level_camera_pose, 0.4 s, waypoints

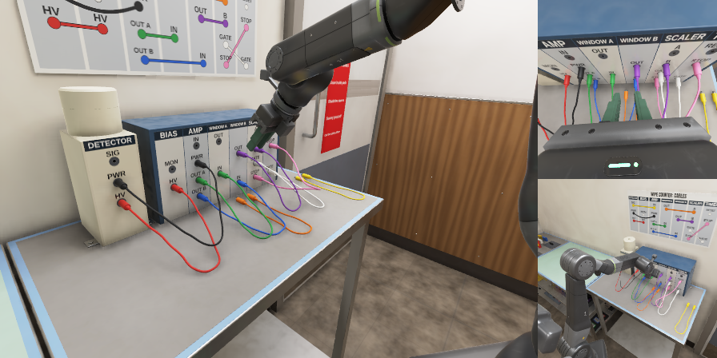R -27 169 681, -49 79 38, 62 0 79, 24. Base. Camera 345, 1 36 93, 100 -3 0
R493542420451579538562500579024 B500500500

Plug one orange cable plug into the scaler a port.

R502554431451579538561500579024
